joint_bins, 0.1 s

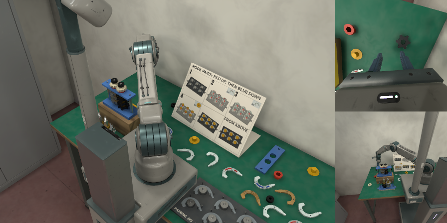R joints -50 63 -7 55 19 59 109, 511 537 923, -7 17 -98, 95 32 -1, 48. Torso joints 589. Base. Camera -493 -590 1971, 55 52 -66, 68 -74 -1

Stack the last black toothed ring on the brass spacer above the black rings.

129 139 125 112 129 131 140 110 128 128 128 128
